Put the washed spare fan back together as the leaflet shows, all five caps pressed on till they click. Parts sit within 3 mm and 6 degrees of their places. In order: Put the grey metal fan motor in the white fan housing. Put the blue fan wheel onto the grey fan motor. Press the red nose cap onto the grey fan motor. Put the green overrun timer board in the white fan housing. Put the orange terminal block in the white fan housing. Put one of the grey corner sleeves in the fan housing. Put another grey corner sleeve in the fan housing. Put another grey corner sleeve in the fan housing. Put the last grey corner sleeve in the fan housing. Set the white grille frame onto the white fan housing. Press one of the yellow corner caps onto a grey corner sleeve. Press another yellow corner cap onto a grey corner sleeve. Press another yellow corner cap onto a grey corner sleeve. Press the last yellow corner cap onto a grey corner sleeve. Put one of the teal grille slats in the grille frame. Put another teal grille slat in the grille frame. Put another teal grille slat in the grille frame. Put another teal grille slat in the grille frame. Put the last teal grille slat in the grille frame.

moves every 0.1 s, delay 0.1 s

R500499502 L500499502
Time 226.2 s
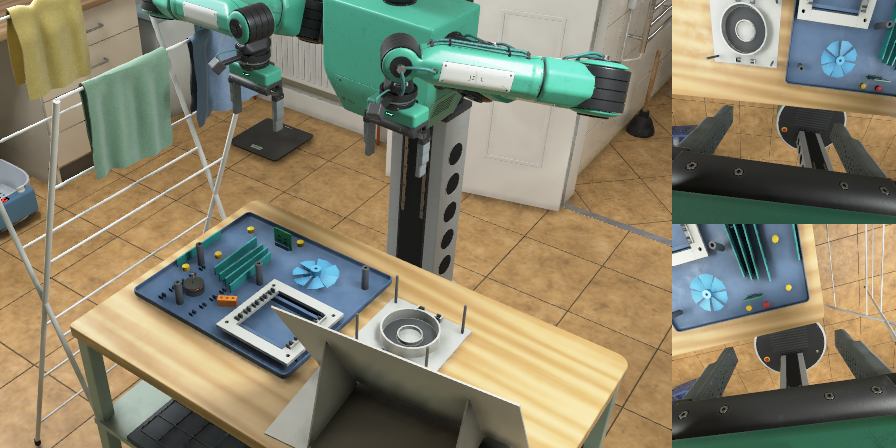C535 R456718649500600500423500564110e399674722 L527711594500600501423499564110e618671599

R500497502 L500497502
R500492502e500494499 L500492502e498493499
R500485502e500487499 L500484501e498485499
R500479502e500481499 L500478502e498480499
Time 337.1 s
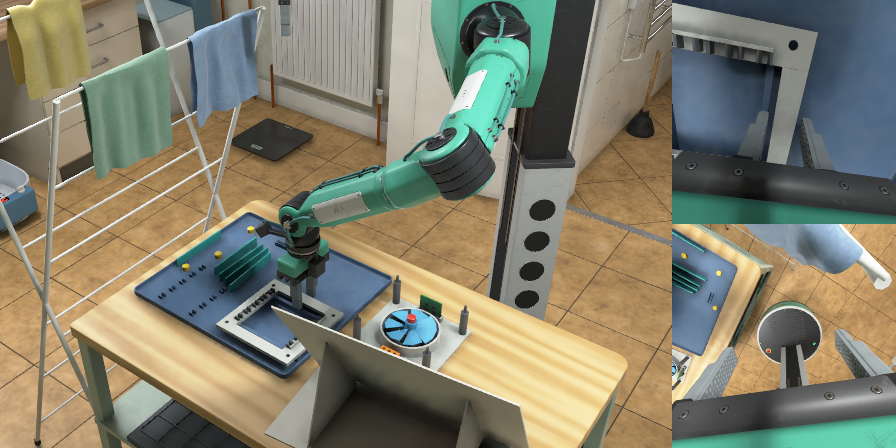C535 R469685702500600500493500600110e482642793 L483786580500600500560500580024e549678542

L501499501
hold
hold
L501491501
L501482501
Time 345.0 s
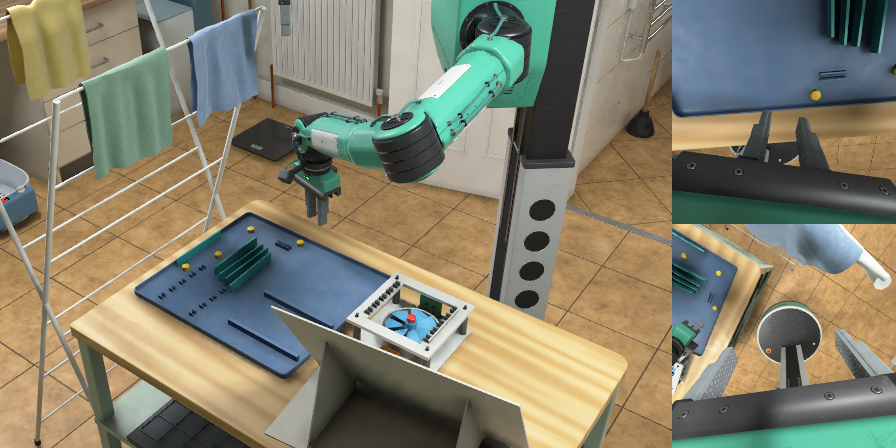C535 R469685702500600500493500600110e482642793 L484768629501600500432501573029e523678556

L487527514500491501500
L496531505
L501524500
L502514500
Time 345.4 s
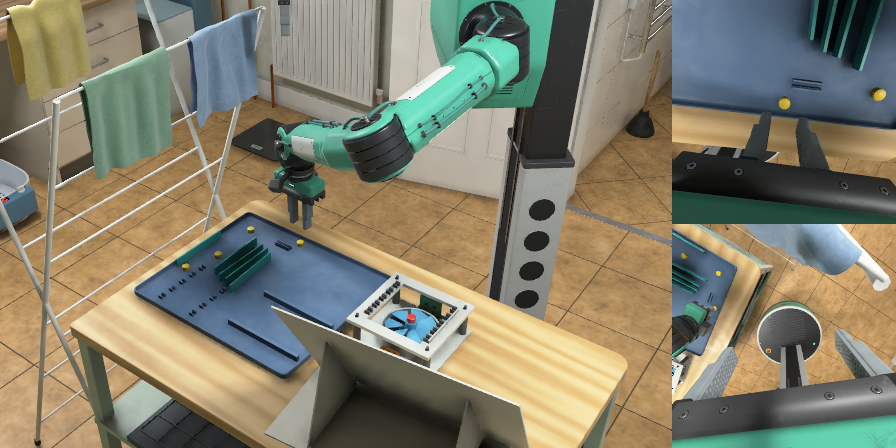C535 R469685702500600500493500600110e482642793 L478779634501600500423501564029e518684561

hold
hold
L501499500
hold
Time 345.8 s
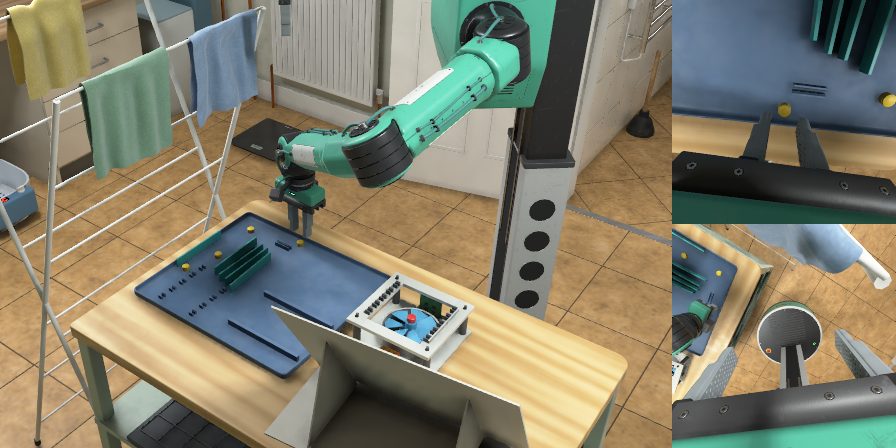C535 R469685702500600500493500600110e482642793 L478781634501600500423501564029e518685561

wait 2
L501499501
L501500501
L500504501
L499510500
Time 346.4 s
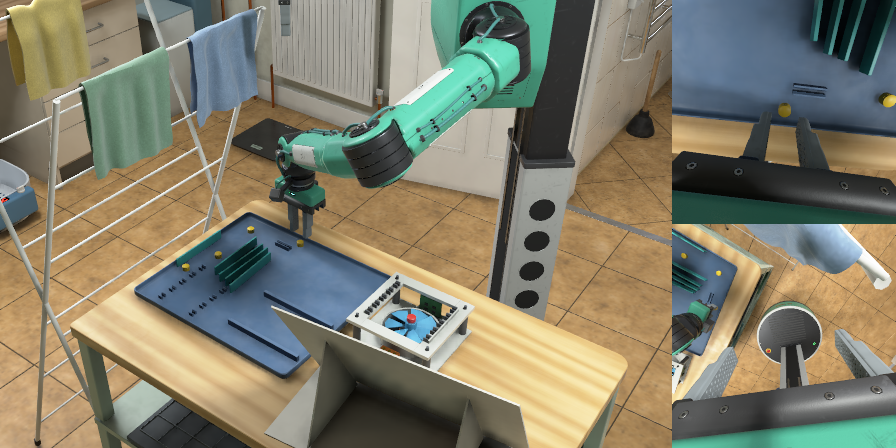C535 R469685702500600500493500600110e482642793 L478782634500600500423500564029e517685561

L500513500
L500513500
L500510500
L501507501
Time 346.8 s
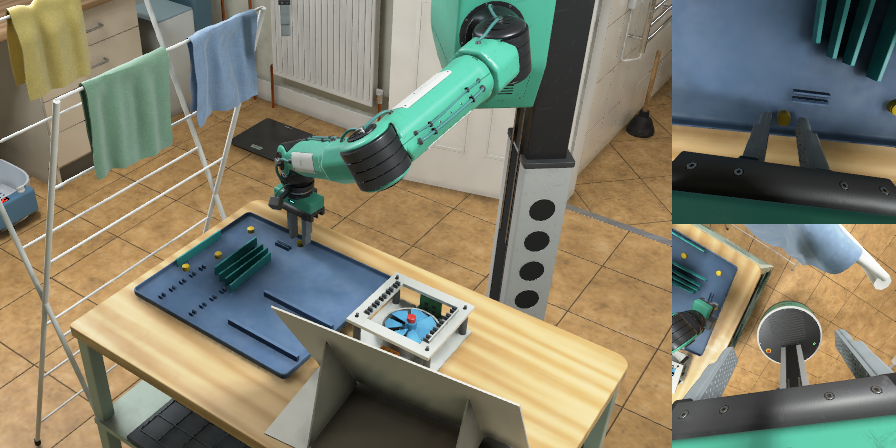C535 R469685702500600500493500600110e482642793 L478788633501600500423501564029e517688562

L501504501
hold
hold
L501499501499500500480
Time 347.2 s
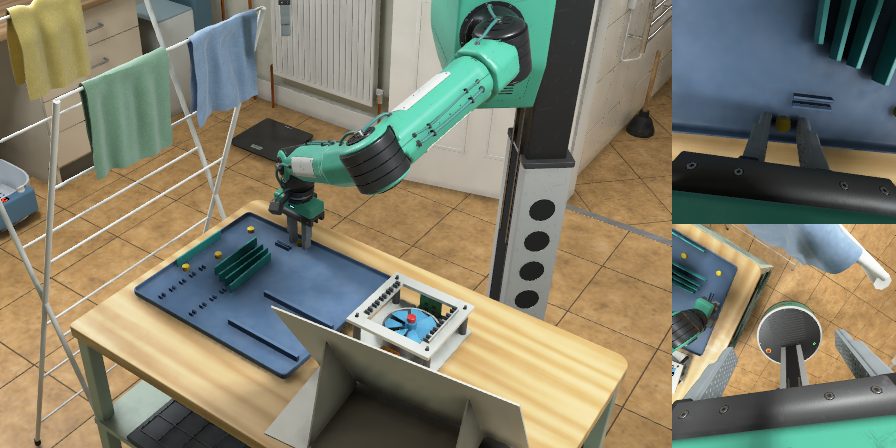C535 R469685702500600500493500600110e482642793 L478790633501600500423501564029e517689563

Le496498503
hold
hold
hold
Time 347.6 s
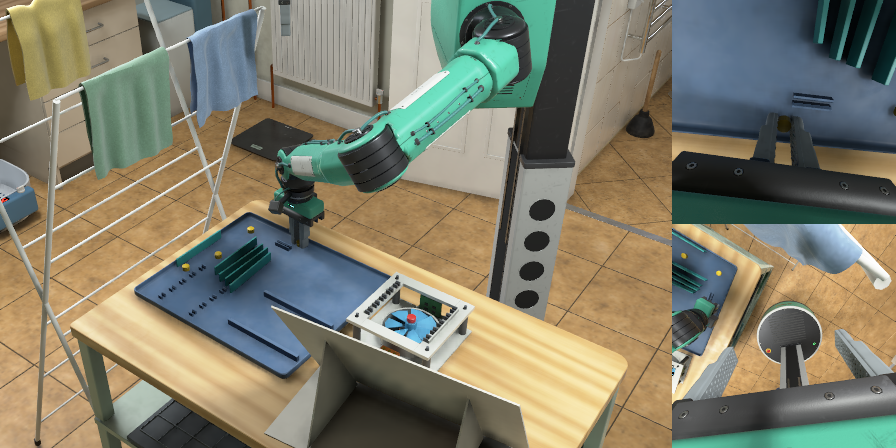C535 R469685702500600500493500600110e482642793 L478790633501600499423501564015e516689563

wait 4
L501498500
hold
hold
hold
L501492501
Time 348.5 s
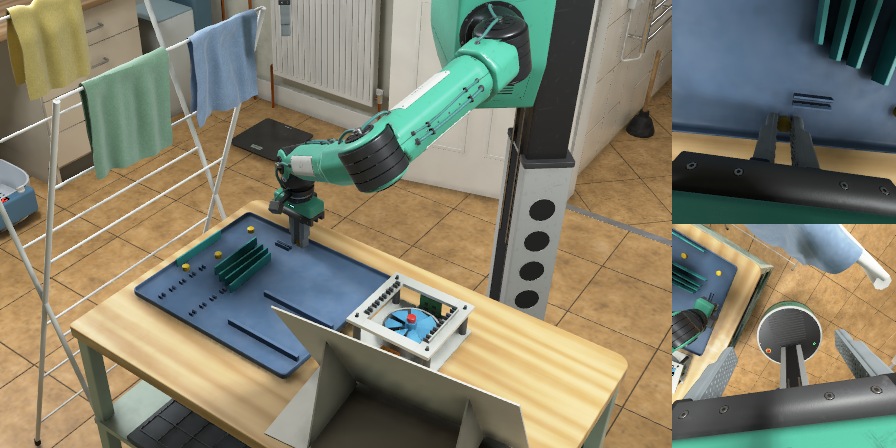C535 R469685702500600500493500600110e482642793 L478789633501600499423501564015e516688563

L501483501
L502472500
L503463500e504481493
L507460494e509477489
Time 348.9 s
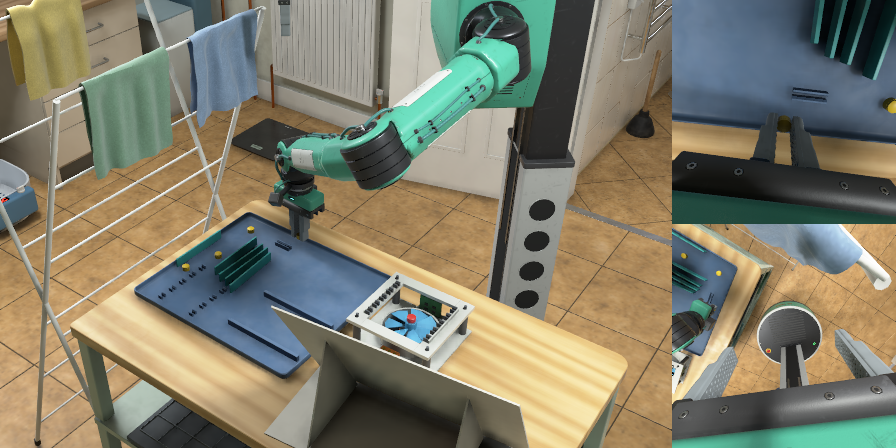C535 R469685702500600500493500600110e482642793 L478780633500600499423501564015e518683560

L514463488
L525477478
L534491469
L538497465
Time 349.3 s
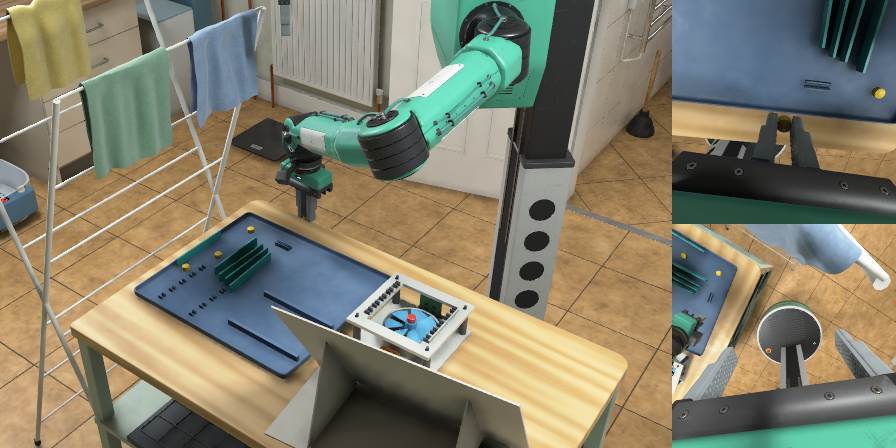C535 R469685702500600500493500600110e482642793 L486768626500600499423501564015e531677550

L539497465
L538497466
L537498467
L537498467500500500500
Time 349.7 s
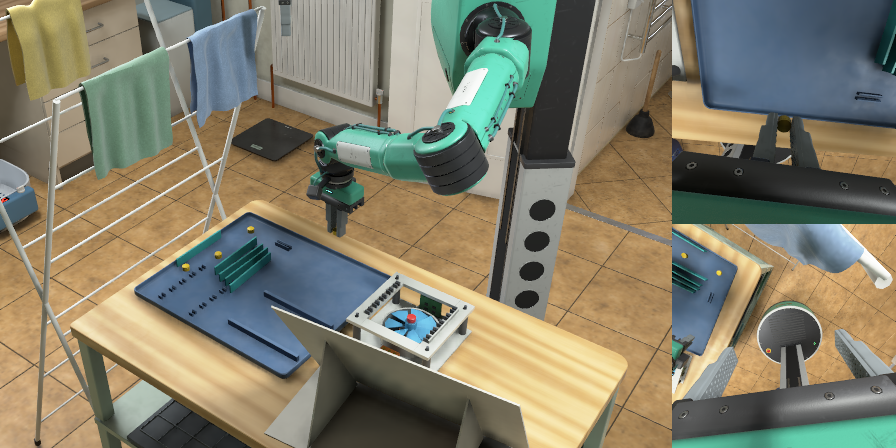C535 R469685702500600500493500600110e482642793 L503767610500600499423501564015e556676540

L538497467
L538497467
L537498467
L534498468
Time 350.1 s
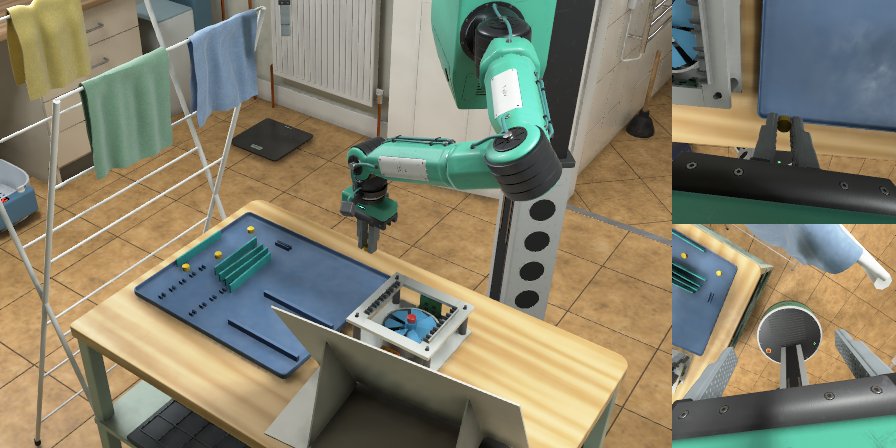C535 R469685702500600500493500600110e482642793 L520766595500600500423500564015e585673537

L531499472
L521505482
L510510492
L503507498
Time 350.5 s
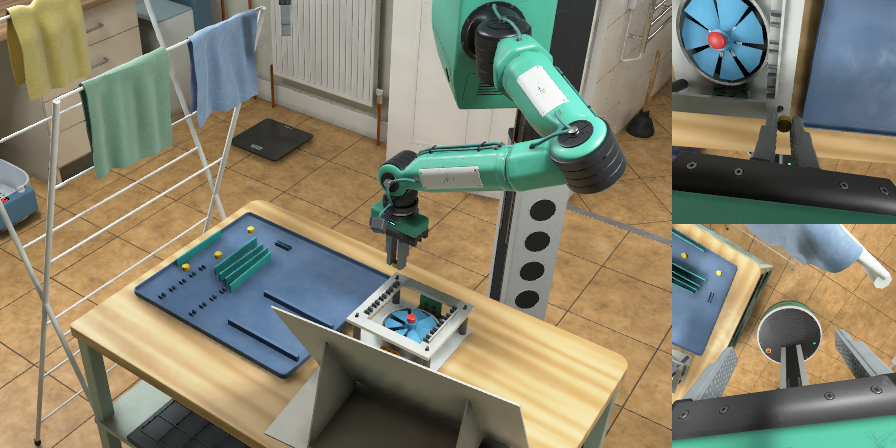C535 R470685702500600500493500600110e482642793 L531768584500600500423500564015e600671539

hold
hold
hold
hold
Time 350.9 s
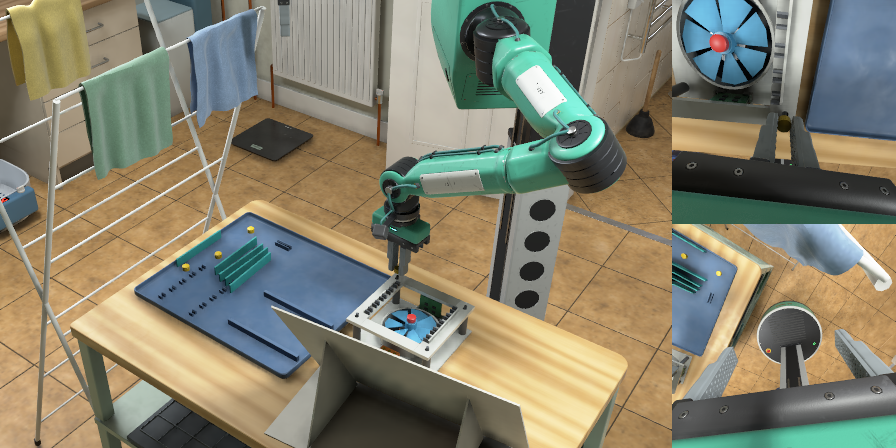C535 R469685702500600500493500600110e482642793 L531769584501600500423501564015e600671539

hold
hold
hold
L500499502
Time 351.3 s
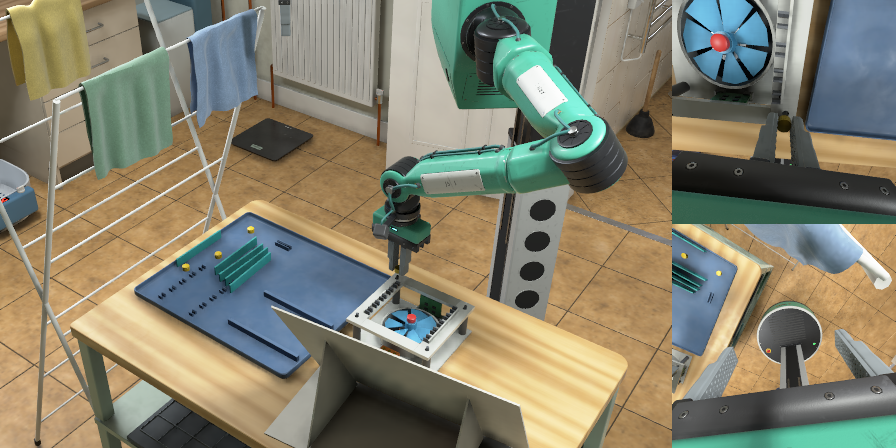C535 R469685702500600500493500600110e482642793 L531769584501600500423501564015e600671539

hold
L501499501
hold
L501500501
L501503502
L501503502
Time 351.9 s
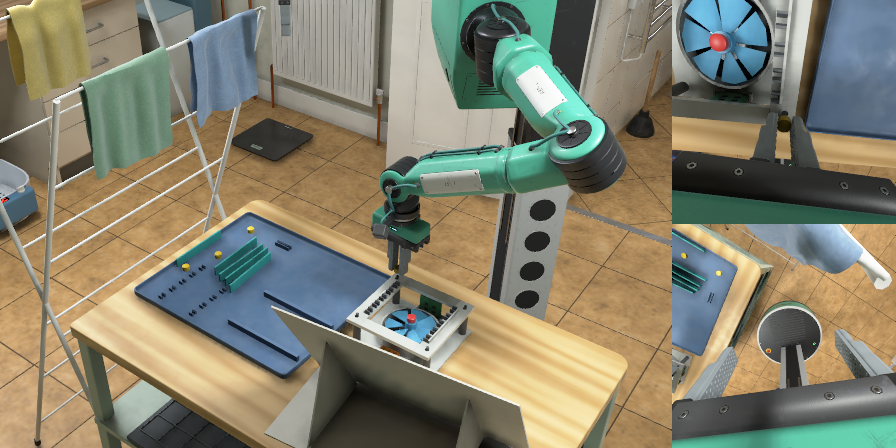C535 R469685702500600500493500600110e482642793 L531769584501600500423501564015e599671538

hold
hold
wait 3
L501500501
L501502501
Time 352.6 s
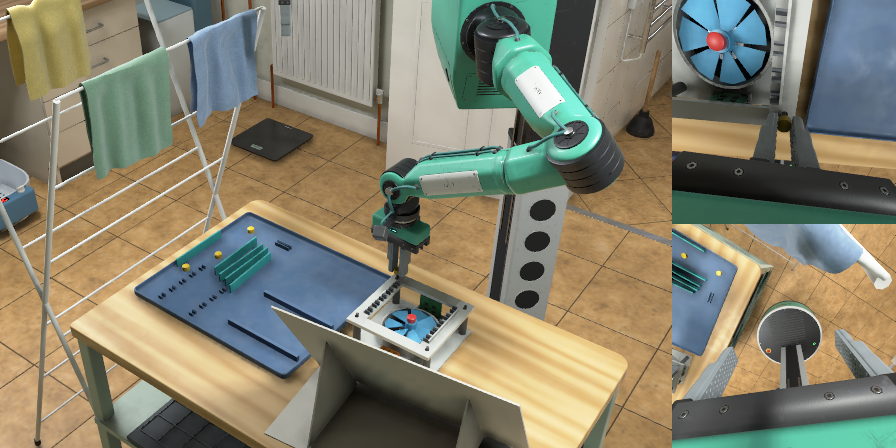C535 R469685702500600500493500600110e482642793 L531770584501600500423501564015e598672538

L501503501
L501503501
L501502501
L501502501
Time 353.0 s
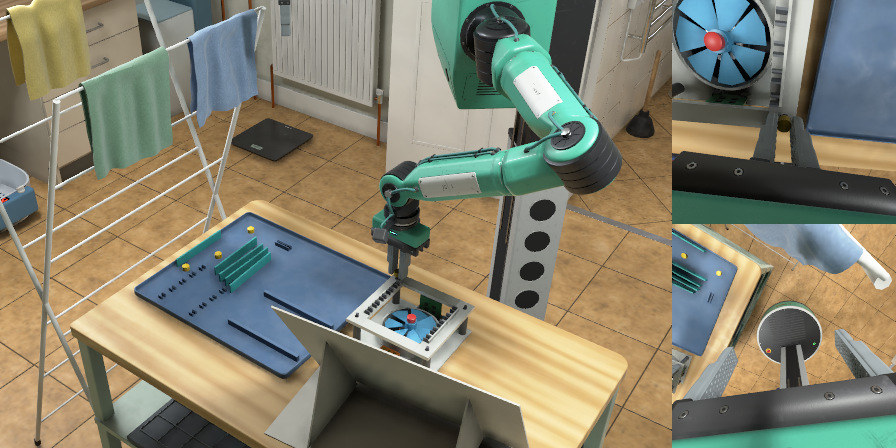C535 R469685702500600500493500600110e482642793 L531772584501600499423501564015e597672538

L501503501
hold
hold
hold
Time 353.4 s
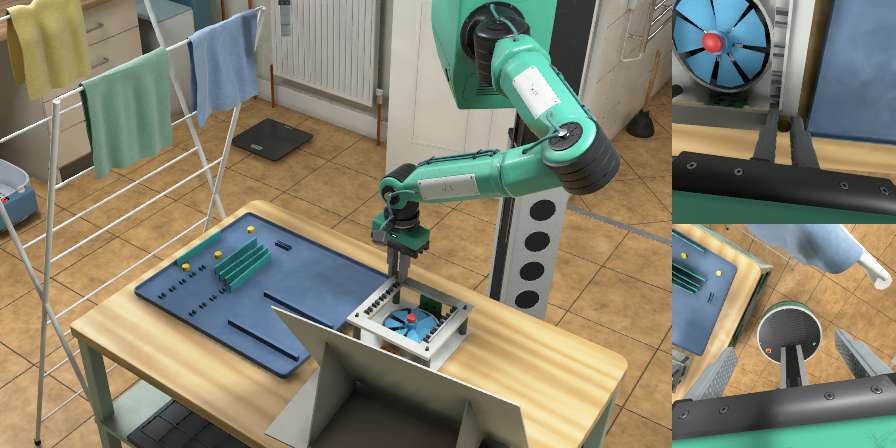C535 R469685702500600500493500600110e482642793 L531773584501600499423501564015e597672538

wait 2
L501501502
L501503502
L501504501
L501505501
L501505502
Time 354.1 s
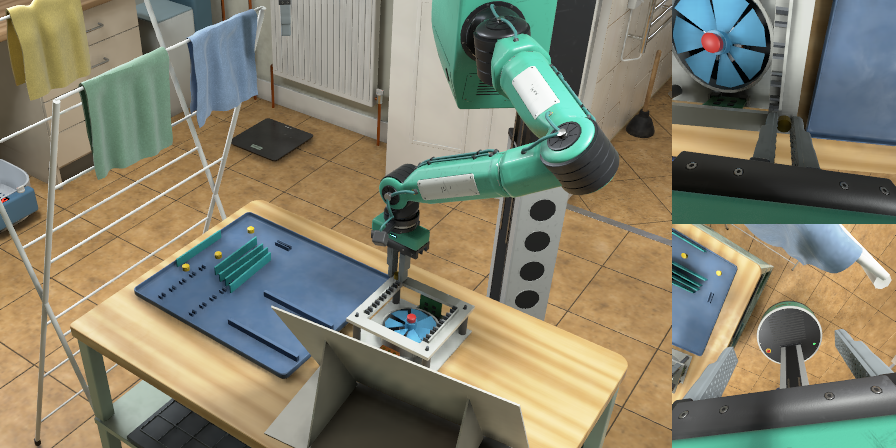C535 R469685702500600500493500600110e482642793 L531773584500600499423501564015e596672538

L501499501
hold
hold
hold
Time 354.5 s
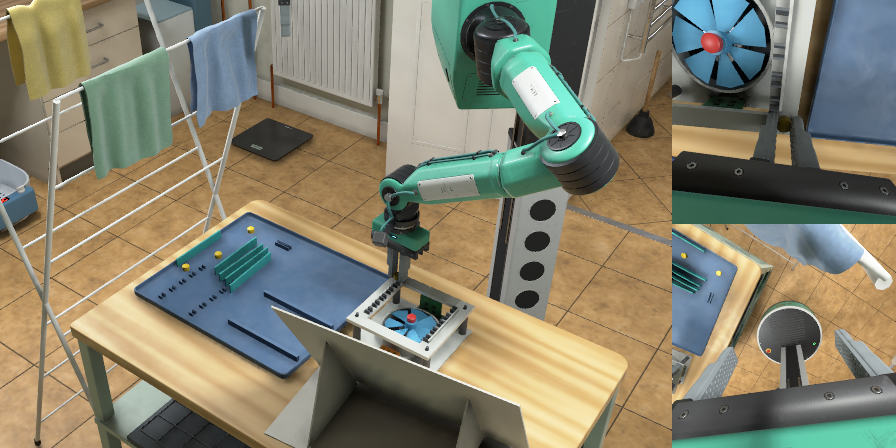C535 R469685702500600500493500600110e482642793 L531773584501600500423501564015e596672538

hold
hold
L501499502500500500510
L501499502500500500509
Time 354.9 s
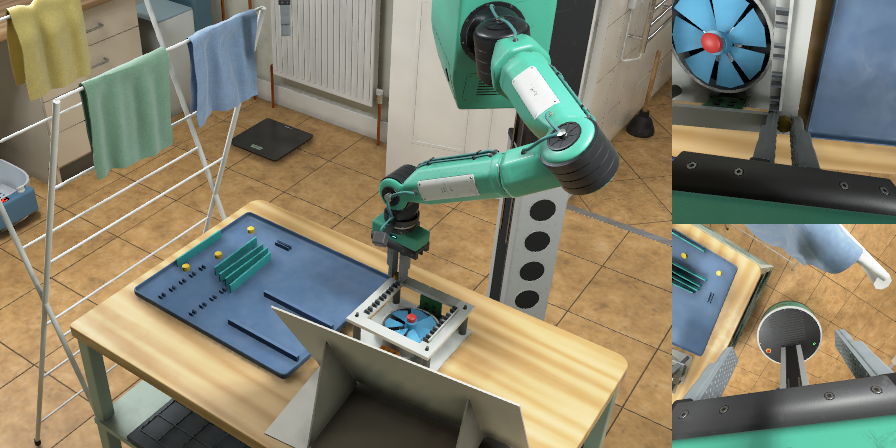C535 R469685702500600500493500600110e482642793 L531773584501600499423501564016e596672538

hold
hold
L501494501
L501486501
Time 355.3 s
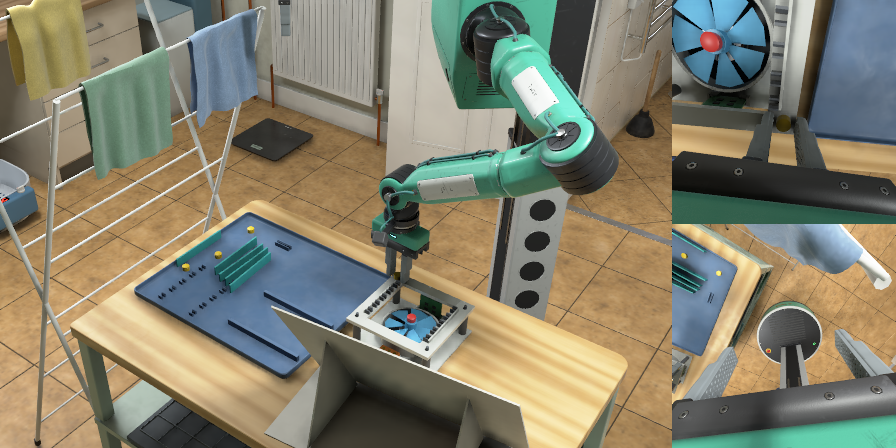C535 R469685702500600500493500600110e482642793 L531773584501600500423501564024e596672538

L496480505
L486478512
L475483520
L465492528
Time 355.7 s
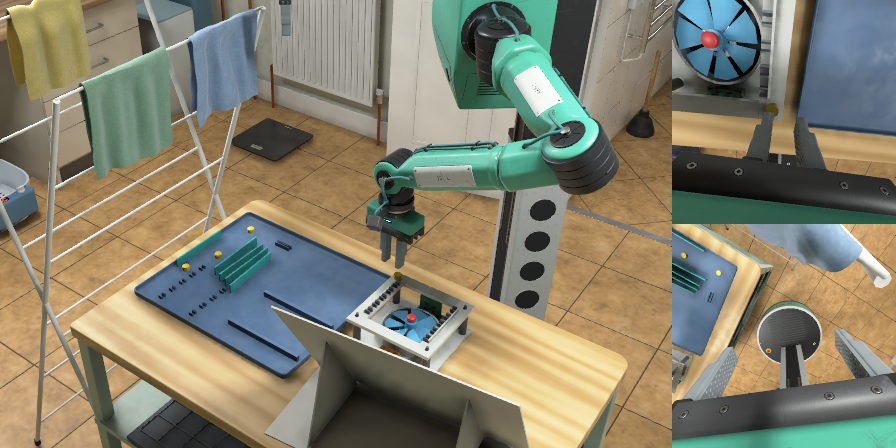C535 R469685702500600500493500600110e482642793 L525764589500600500423500564024e591672538

L459499532500500500504
L458501534
L460501534e433505509
L460501533
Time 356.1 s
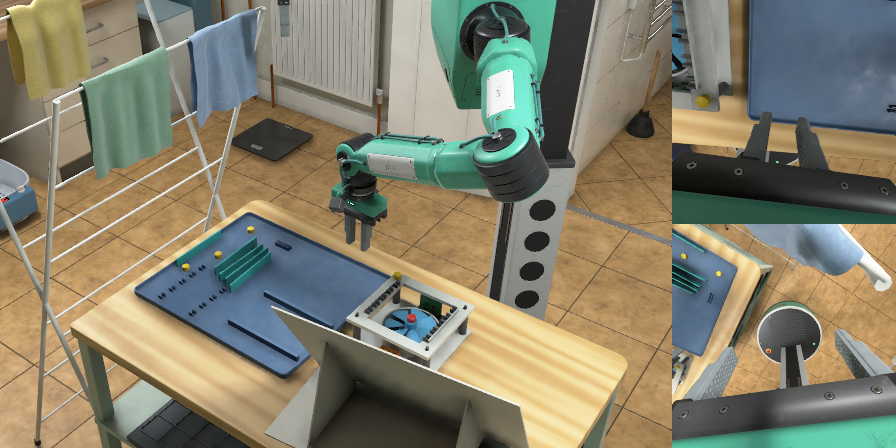C535 R469685702500600500493500600110e482642793 L506765603501600500423501564028e562676539

L459500533
L459501533
L459501533
L459501533e449504526
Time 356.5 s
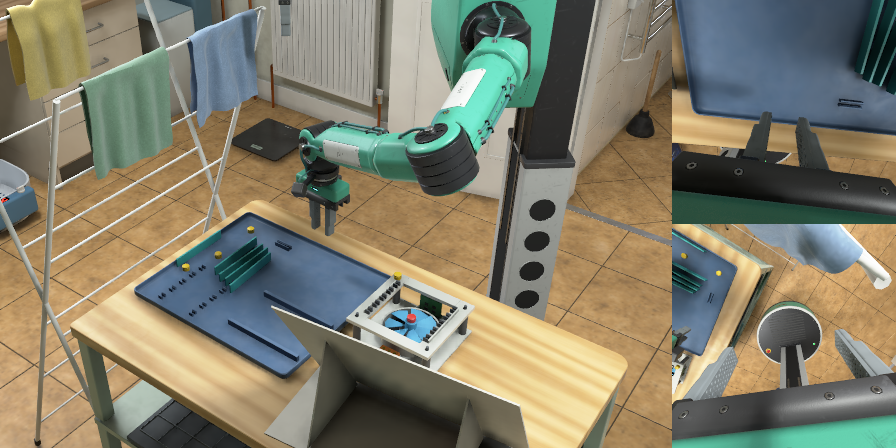C535 R469685702500600500493500600110e482642793 L487766617501600500423501564028e537678547

L459500533e451502529
L459500533
L459500534
L459501533
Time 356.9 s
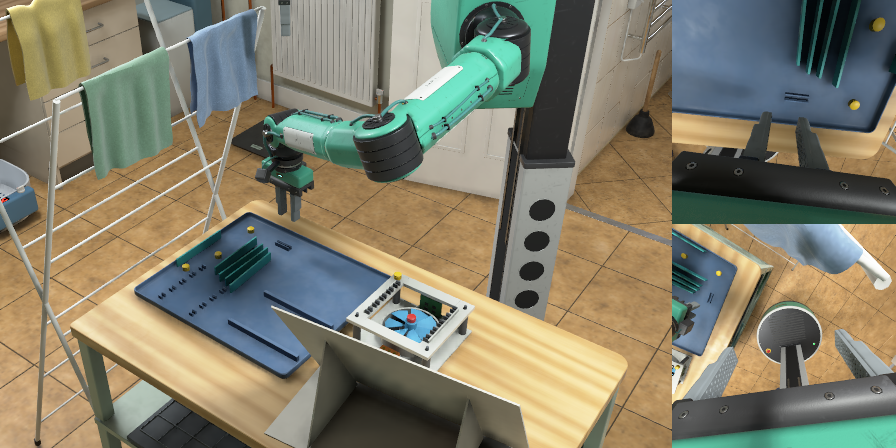C535 R469685702500600500493500600110e482642793 L468766632501600500423501564028e517680561

L459502533
L460503532e466506537
L468512526e473508533
L482527515
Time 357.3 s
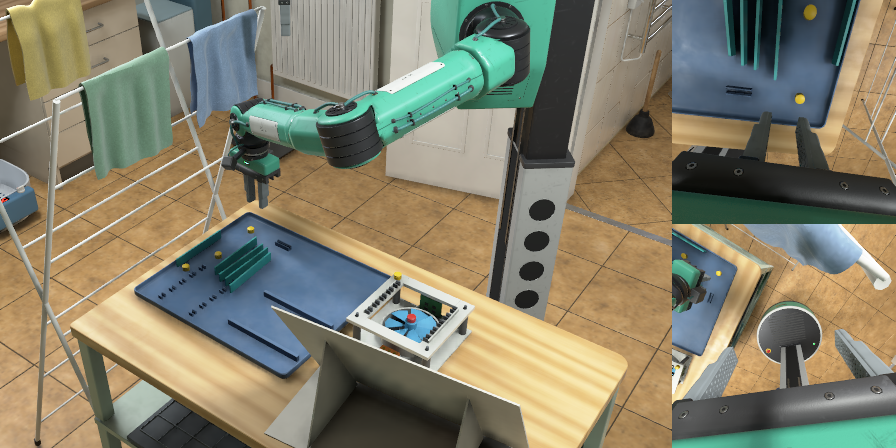C535 R469685702500600500493500600110e482642793 L450769645501600500423501564028e503683576

L494532506
L500526501
L501515499
L502506500
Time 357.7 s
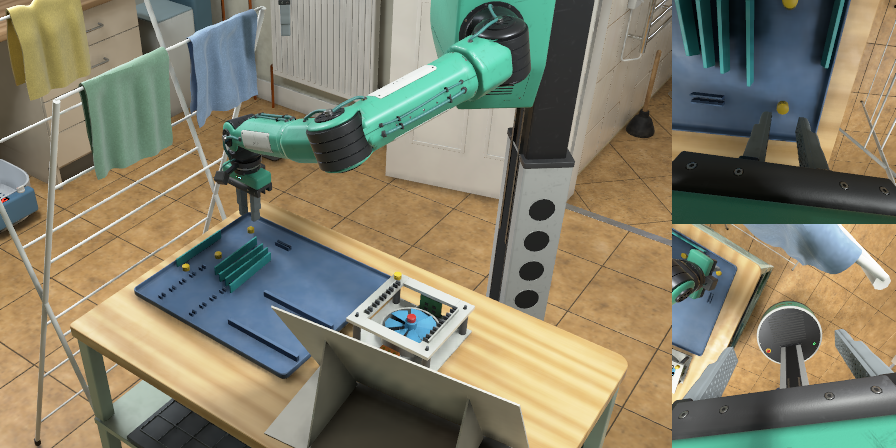C535 R469685702500600500493500600110e482642793 L448781646501600500423501564028e501690580

hold
hold
L501499500
hold
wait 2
